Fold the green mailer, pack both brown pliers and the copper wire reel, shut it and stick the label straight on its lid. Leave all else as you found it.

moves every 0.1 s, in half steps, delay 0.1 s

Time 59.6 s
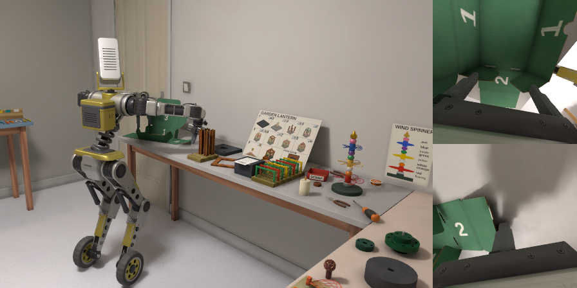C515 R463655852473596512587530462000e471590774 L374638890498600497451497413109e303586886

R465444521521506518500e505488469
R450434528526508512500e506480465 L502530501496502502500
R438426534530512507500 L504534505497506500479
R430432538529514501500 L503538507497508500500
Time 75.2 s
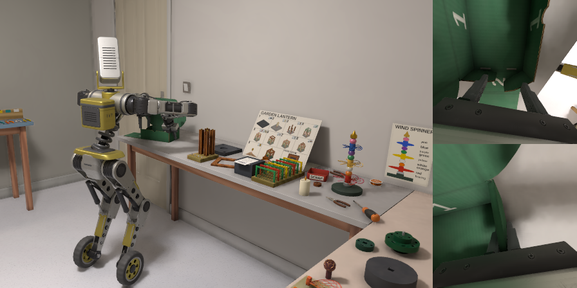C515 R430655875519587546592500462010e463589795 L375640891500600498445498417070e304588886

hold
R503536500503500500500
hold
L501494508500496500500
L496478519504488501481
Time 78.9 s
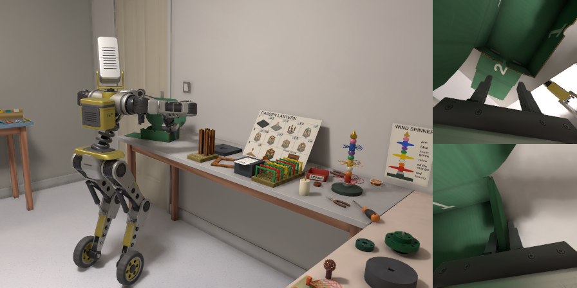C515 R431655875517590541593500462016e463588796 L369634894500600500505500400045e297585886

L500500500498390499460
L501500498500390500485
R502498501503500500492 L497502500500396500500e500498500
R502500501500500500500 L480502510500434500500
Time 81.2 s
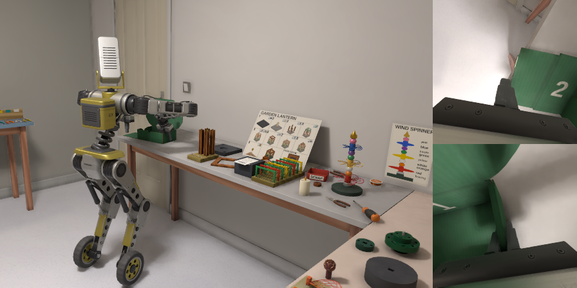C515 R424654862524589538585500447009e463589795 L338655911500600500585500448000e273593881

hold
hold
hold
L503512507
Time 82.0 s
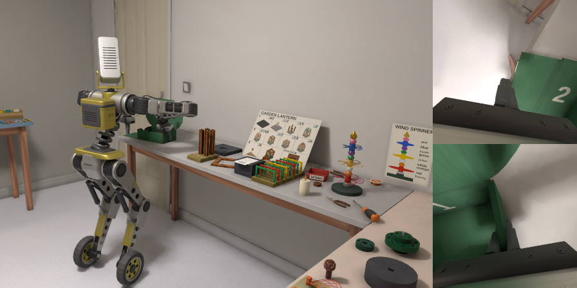C515 R424654862524589538585500447009e463589795 L339658912500600500585500448000e275594881

L505500496
L508498496
L509496494498502499500
L510492493495502494500
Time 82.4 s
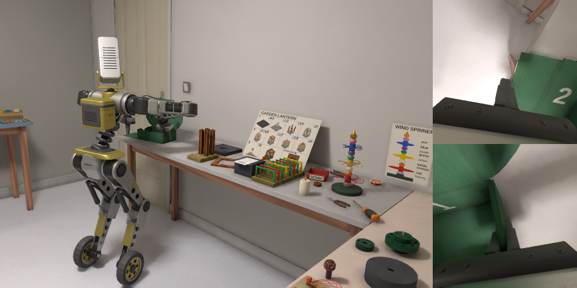C515 R424654862524589538585500447009e463589795 L339658912499600501585501448000e275594881

L512484494492500487500
L513470492490500483500
L516456492490500483500
L510458493491500486500
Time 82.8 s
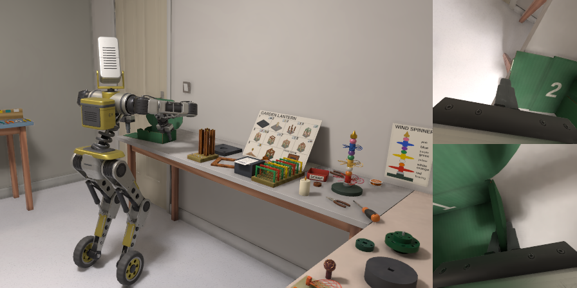C515 R424654862524589538585500447009e463589795 L341653911509599495585490448000e273593880

L513464492491500489500
L520464490495500494500
L525464486
L527468483498500499500
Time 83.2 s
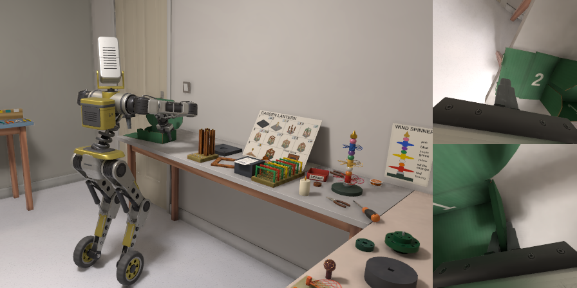C515 R424654862524589538585500447009e463589795 L344646909514599491584483448000e272592880

L522478486
L489508509e490492497
L453542530e471502489
L447560533
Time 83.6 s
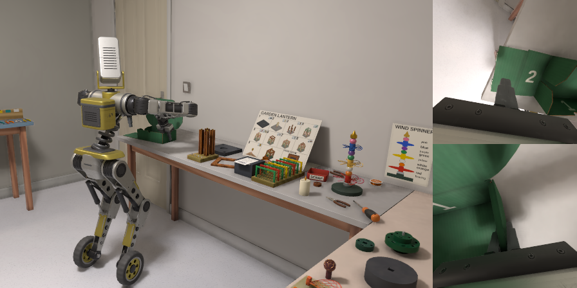C515 R424654862524589538585500447009e463590795 L343646910515598491584482448000e271591880

L464564523
L485550511
L495534504
L500518500
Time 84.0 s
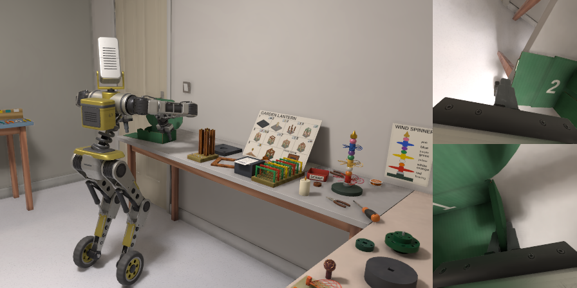C515 R424654862524589538585500447009e463590795 L338656913515598490584482448000e270594879

L502506501
hold
hold
R507514493 L503488500506500509500
R515514489 L507480497511500515500
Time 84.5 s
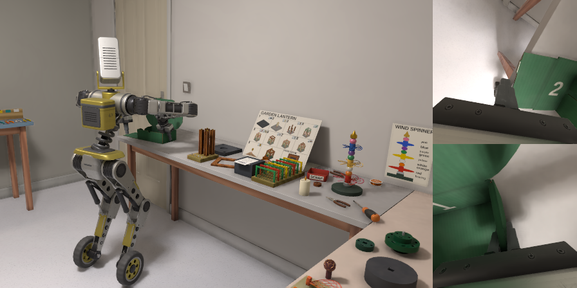C515 R424654862524589538585500447009e463590795 L338658913515598491584482448000e270595879

R521514485 L517482490513500519500
R519514487 L523492485511500518500
R516514492 L521502488506500512500
L513510492
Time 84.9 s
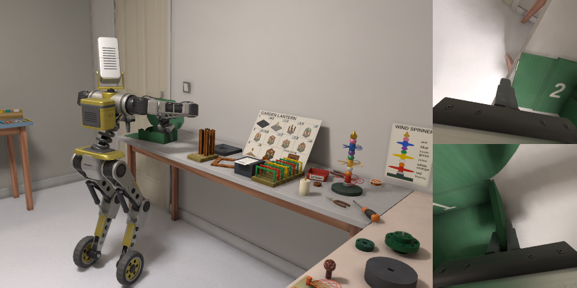C515 R426654860524589538585500447009e465589791 L341654911502600499585498447000e275593881

L507514497
L504516498
L503514500
L502514501
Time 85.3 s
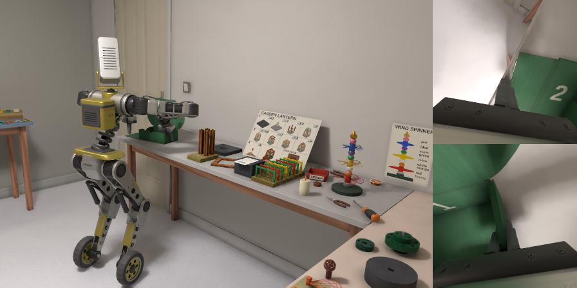C515 R427654860524589538585500447009e465589791 L343657910500600500585500447000e277594882

L503506500
L506504499
L508504496
L512502494
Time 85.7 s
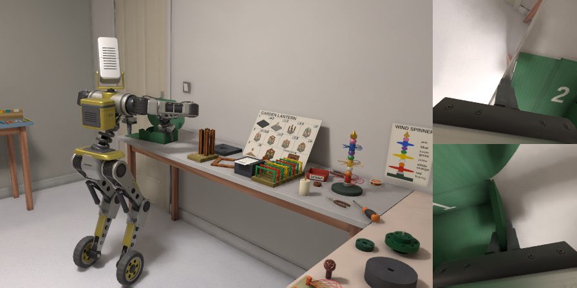C515 R427654860524589538585500447009e465589791 L343658910500600500585500448000e277595882

L511496495496500495500
L508488496493500490500
L508478496491500486500
L509468494490500483500
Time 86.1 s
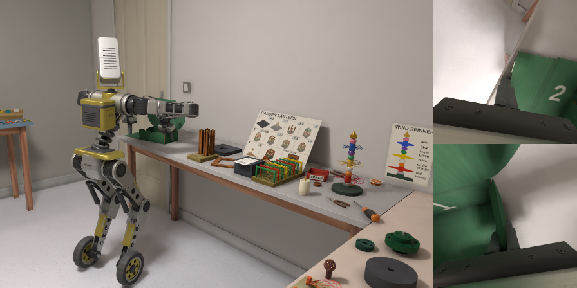C515 R427654859524589538585500447009e466589790 L344656909504600497585495448000e276594882

L514462491492502484500
L520460490492502487500
L526462484
L530464482496500495500
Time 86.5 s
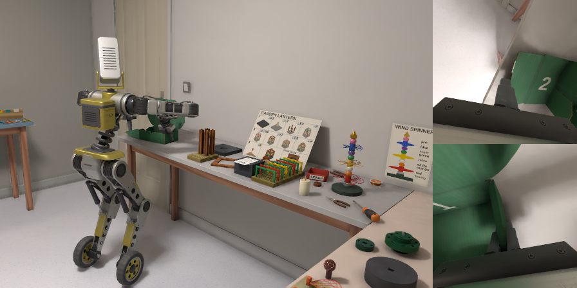C515 R427654859524589538585499447009e466589790 L346649908513599492584485448000e274593881

L535468479e519484509
L529476481
L492508504
L456544527
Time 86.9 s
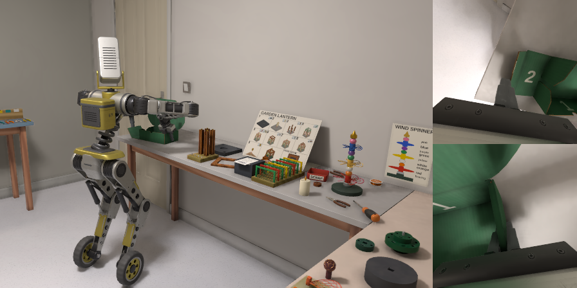C515 R427654859524589538585499447009e465589790 L351642905515599492584483448000e276590882

L450562531
L466562523
L483550513
L495534504
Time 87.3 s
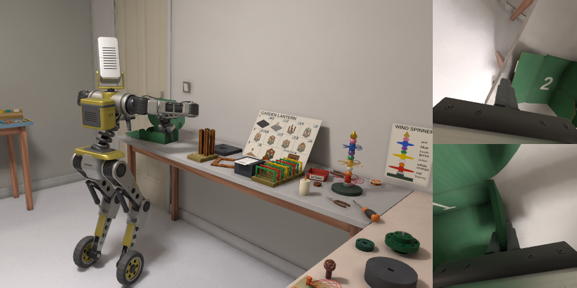C515 R427654859524589538585500447009e466589790 L343653910515598491584482448000e272594880

L500518500
hold
hold
L508500496496500495500
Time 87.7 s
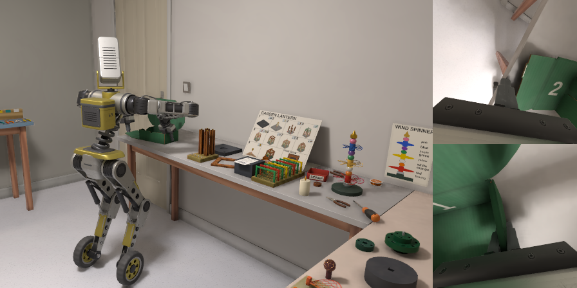C515 R427654859524589538585500447009e465589790 L342658910515598491584482448000e272596880

L515494489492500487500
L518480489487500481500
L516466492486500478500
L524452488492498474500
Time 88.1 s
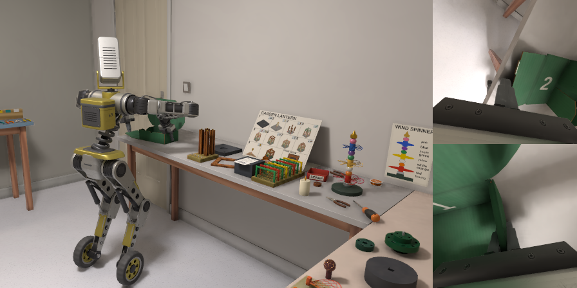C515 R427654859524589538585499447009e465589790 L345653908527595483581468450000e270596879

L537442480498494472500
L552432473505492469500
L562426469511488471500e480484493
L570430464515486476500e491484499
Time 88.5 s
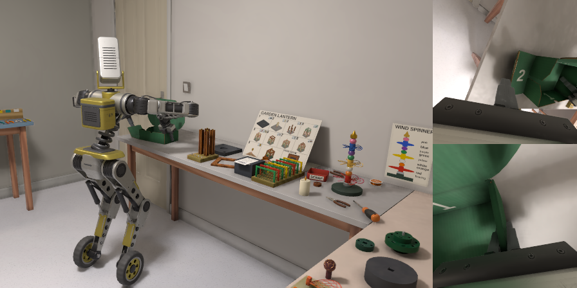C515 R427654859524589538585499447009e465589790 L353641904545588487576454453000e265595877

L575440461518486479537e502484504
L573462461519486484500e516494509
L565484465517488487540
L562508466511494495535
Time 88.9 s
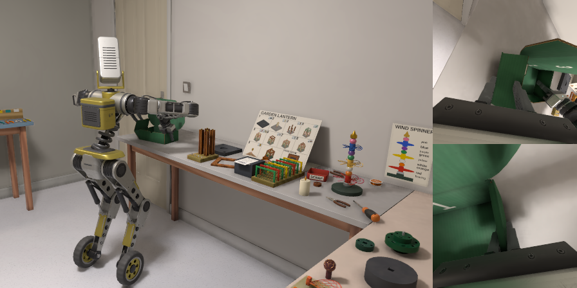C515 R428654859524589538585500447009e465589791 L368630896557582504574450454051e266592878

L555522468
L534520480500500503500
L511510495
hold
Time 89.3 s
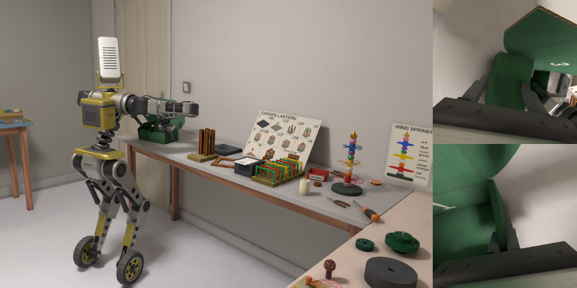C515 R427654859524589538585500447009e465589791 L377633890558581508574451454072e274595881

hold
L516520492504500508500
L530536482509500514496
L529542484513500519500
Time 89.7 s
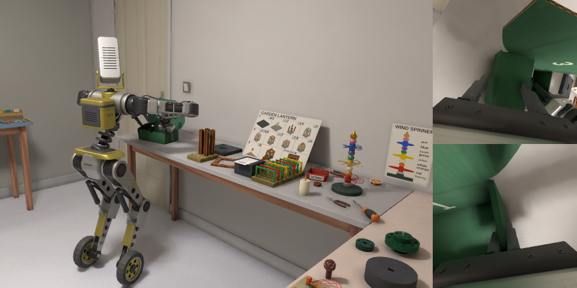C515 R427654859524589538585499447009e465589791 L379635889555583510576455453072e275595881

L516542492515500523493
L507542497516500529500
L503542500518500530493
L499542502518500530500e554496507
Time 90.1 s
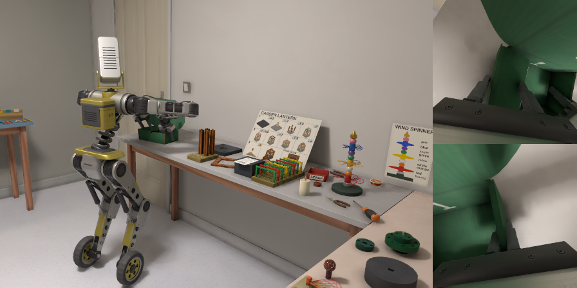C515 R427654860524589538585500447009e465589791 L382644887537590522583478449054e290596884

L495544504516500529493e551496505
L491534509514500525500
L491528509511500518493
L495520511514500505500
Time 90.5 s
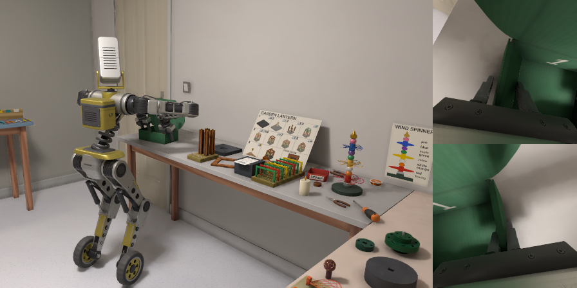C515 R427654860524589538585500447009e465589791 L381652888521593532585499447040e299596885

L499510512517500493493
L496504512520500492500
L492502514520500497493
hold
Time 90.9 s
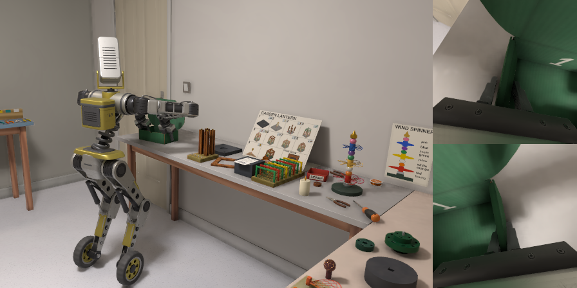C515 R427654860524589538585500447009e465589791 L381653889525587542585501447027e298597885

L493504510503498500493
L497504508494498488500
L499504504488498479493
L499502504489498482500
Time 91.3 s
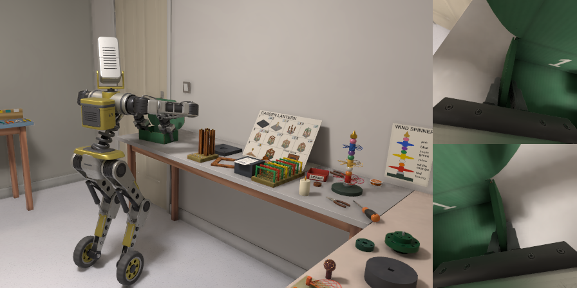C515 R427654860524589538585500447009e465589791 L380653890533585540585493447015e292599884

L503502502494498491494
L500502503504498508500
L499502504510500517500
L499502504508500516500
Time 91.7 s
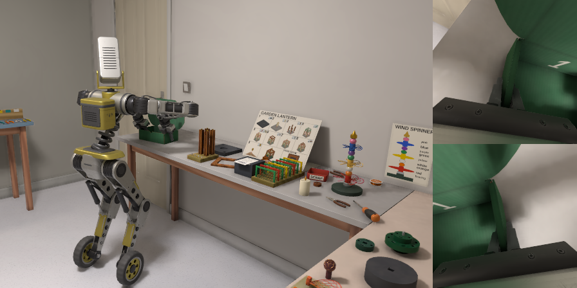C515 R427654860524589538585500447009e465589791 L380652890530585543585497447012e294599884

hold
L500502503500500500497
hold
L502502501500498500497
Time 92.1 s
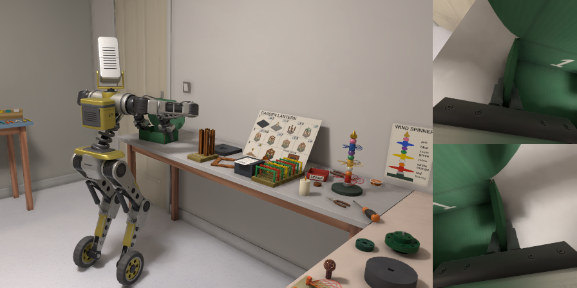C515 R427654860524589538584500446009e465589791 L380653890528586544585500447009e295598884

Le503492502
hold
hold
L500508503
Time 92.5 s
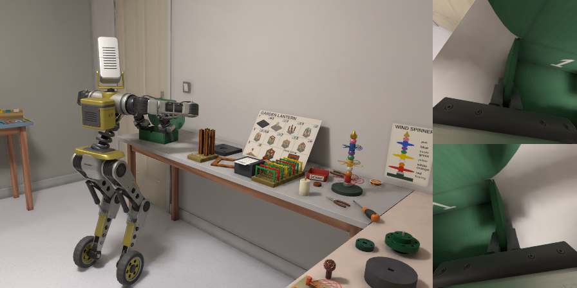C515 R427654860524589538585500447009e465589791 L380653890528586544585500447008e295597885

L500516503
L500524503
L500530503
L500538503
L500542503
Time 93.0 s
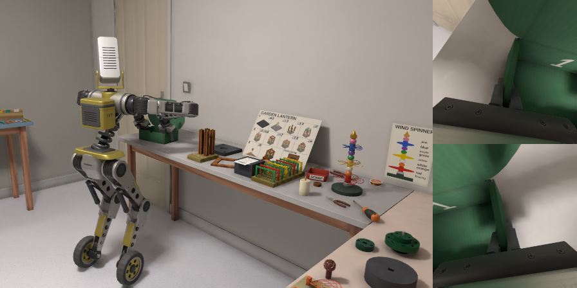C515 R427654860524589538585500447009e465589791 L380653890528586544585500447008e295598884

L500546503
L500548503
L500550503
hold
hold
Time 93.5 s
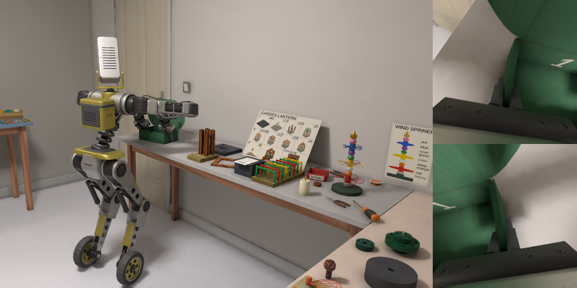C515 R427654860524589538584500446009e465589791 L380653890528585544585500447009e296598884

hold
L500530503
L500512503499498502503
L500508503
hold
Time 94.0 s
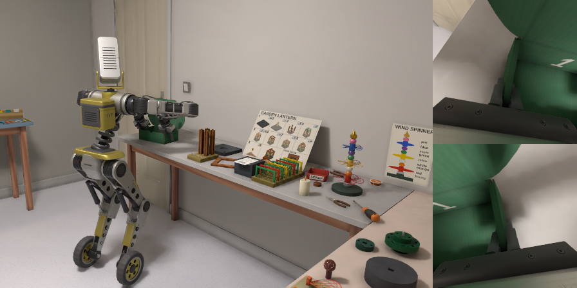C515 R427654860524589538584500446009e465589791 L380654890527586543585501447012e296598884

hold
hold
hold
L502500501501500498497
hold
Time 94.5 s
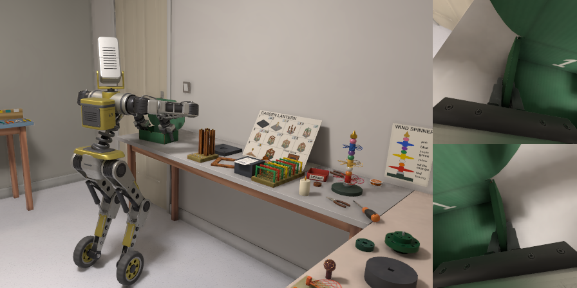C515 R427654860524589538584500446009e465589791 L380653890527586544585500447012e296598884

hold
hold
hold
L500500500500498500496
L500504500
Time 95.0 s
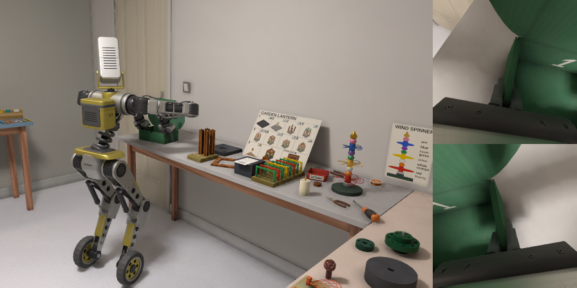C515 R427654860524589538585500447009e465589791 L380653890528586544585500447009e295598884

L500510503
L500516503500500500509
L500524503
L500530503
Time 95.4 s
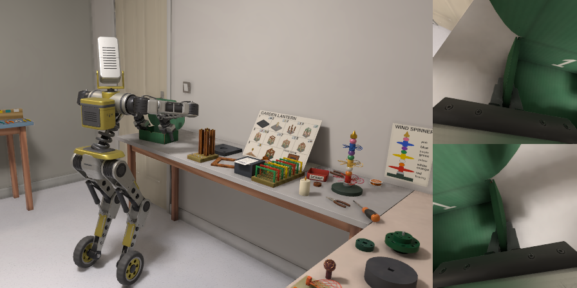C515 R427654860524589538585500447009e465589791 L380654890528586544585500447009e295599884

L499534502499498502509
L499536502
hold
hold
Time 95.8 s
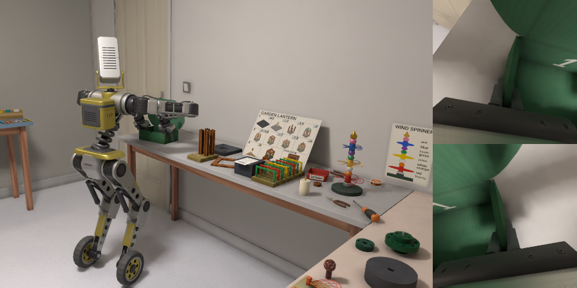C515 R427654860524589538585500447009e465589791 L380654890527586543585500447010e296599884

hold
hold
hold
R503510502500498500513 L500520503502500501512
R505508506 L502510501
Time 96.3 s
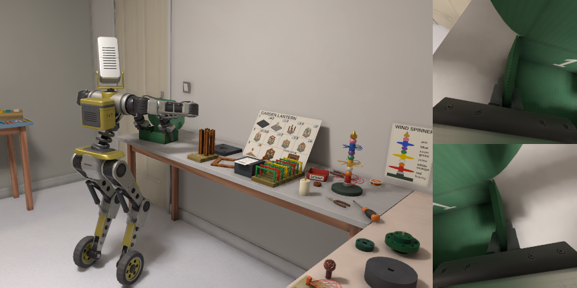C515 R427654860524589538585500447009e465589791 L380654890527586543585500447010e296599884

L502508501
R501498506500500500504 L502504501501500498504
R499482504497500500500 L499488502495500504500e505482504
R498460503496500502500 L497464500486500509500
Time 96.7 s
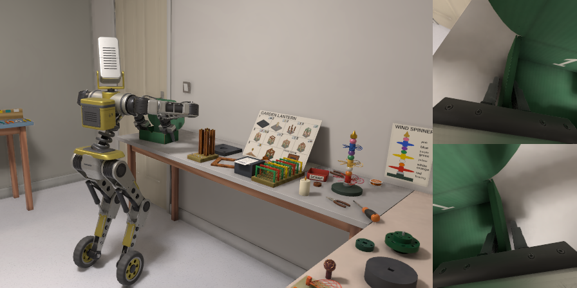C515 R428655860524590537585500447026e465588791 L380654890526587542585500447026e296598884

R497436500487500508500 L500436497478500514500
R497420498479500512500 L499418494475500514500
R497414500485498511500 L500412497484500508500
R500420497 L497420498494498505500
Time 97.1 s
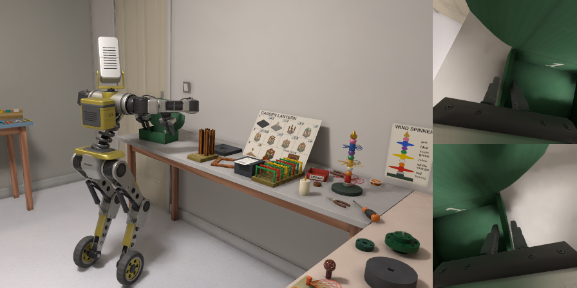C515 R427642860519594529585499447026e465582792 L380642890519594530585500447026e298591886

R500440480492498504500 L480442490490490503500
R499460460485498507500 L461462482482480504500
R500464443484498508500 L443468476479474505500e463482500
R499460433484498508532e514480461 L434464469478474506500
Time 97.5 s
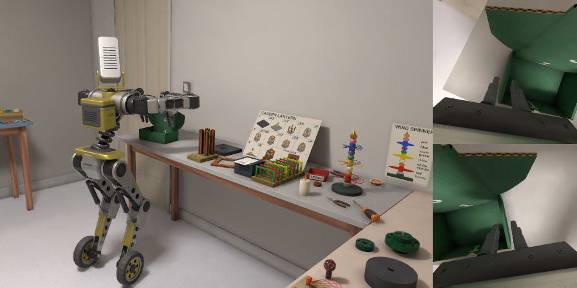C515 R427629856514596522586499448026e466576789 L375628888514597522589498454026e297585886

R500456428483498510500e513474455 L429460468476474505500
R499454430483496510500e511476454 L429460468476474505532
R500456428483496510500e509486457 L429460468476476505500
R500454428483498510500 L429458468476476505500
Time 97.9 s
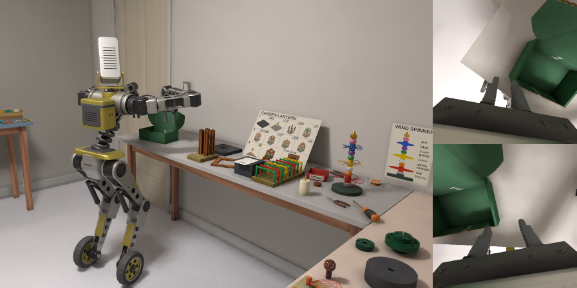C515 R427619841507599511587499450058e469571780 L360620881507599508596495473041e287581885

R500456428483498510500 L429458468478474506500
R501458431483496510500 L429460468478474506500e442478480
R500462443484496508500 L432458468476476505500e436470476
R497472456484498508500 L434458469476474505500
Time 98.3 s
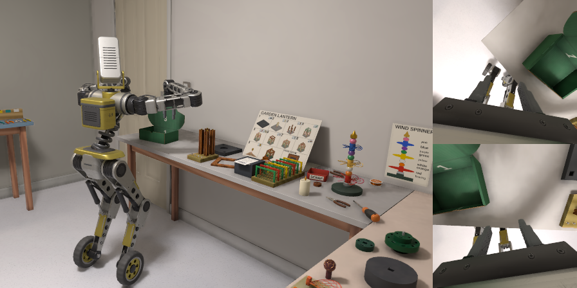C515 R427609826499600499588500453058e471569770 L345611874504600492600496492058e274577882

R499486477489500505500 L444464474476474505500
R500496493 L458474479478478506500
L478486489486486505500
hold
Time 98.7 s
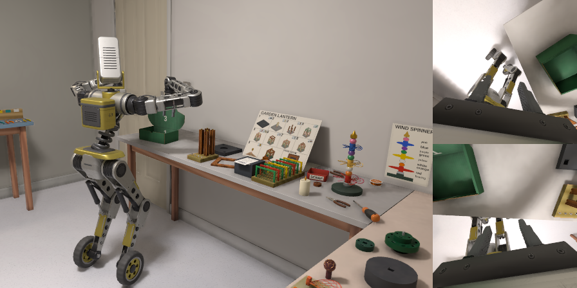C515 R427605820496600492588500453058e471568768 L333603868503597476599499510058e264574877

R502502501
L500502500
hold
R500500500
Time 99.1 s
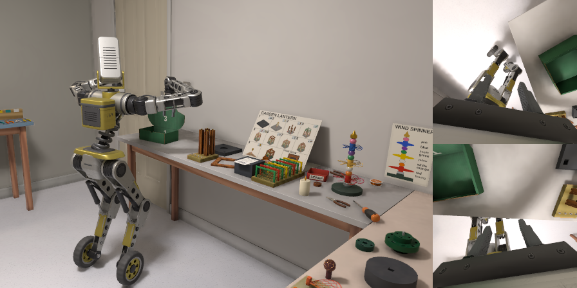C515 R427605820496600492588500453058e471568768 L332602868503597474599500513058e263574877

R500500497
L498502499
hold
hold
hold
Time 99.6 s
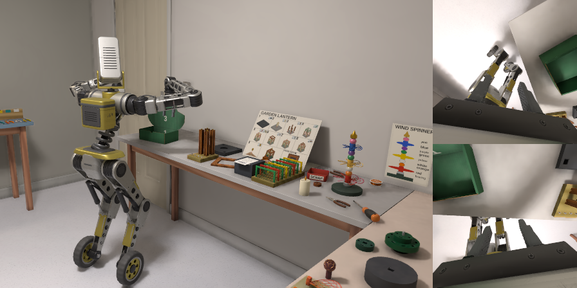C515 R427605820496600492588500453058e471568768 L332603868503597474599500513058e263575877

B499500498
B496500493
B491500486
B486500478
B482500470
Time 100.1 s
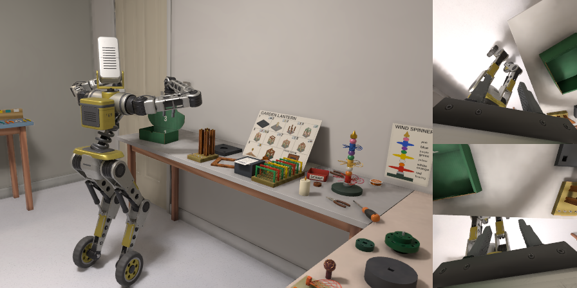C515 R427605816496600492587500452058e470568764 L333603867502597474599500511058e264575877

R501500498 L501500498 B478501463
R501500498 B474501456
L500500500 B470502450
B466502444
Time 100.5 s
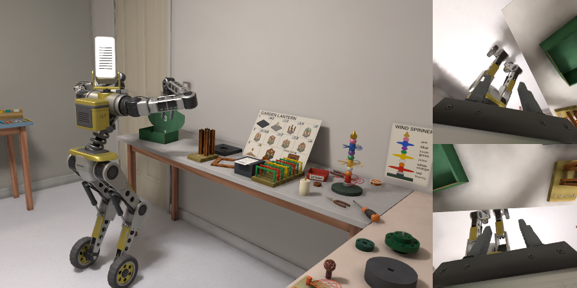C515 R426605796495600493581500441058e460568734 L339603858499597474600500498058e274575877

L500500500 B463502439
B460502434
R500500497 B458503429
B455503425
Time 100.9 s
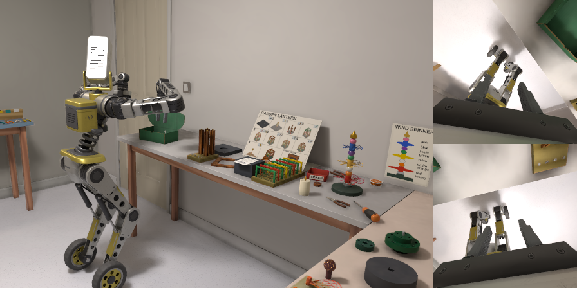C515 R421605770494600494570500429058e447568707 L345603845495597475598500482058e282575875

L500500500 B453503422
B452504419
B451504417
B450504417
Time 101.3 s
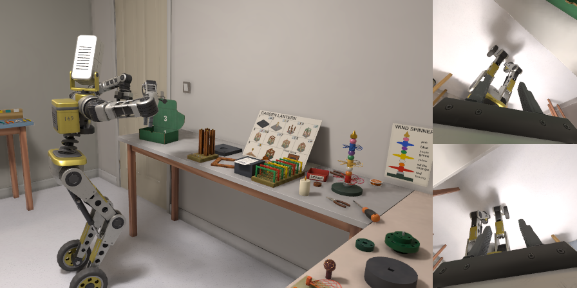C515 R406605735492600495551500414058e417568668 L350603826489597477591501459058e296575870

B450504417
B450504416
L500500500 B450504417
B451503419
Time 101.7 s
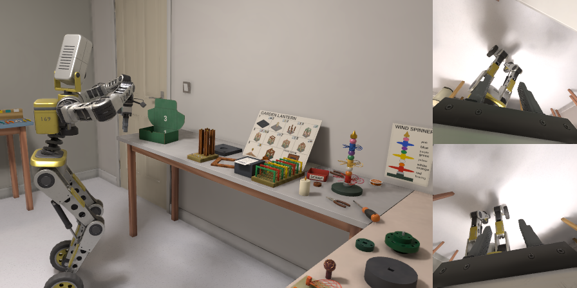C515 R382605703491600497528500404058e375568635 L350603805484597480578500438058e309575860

B453503422
B455503424
B457503428
B460503433
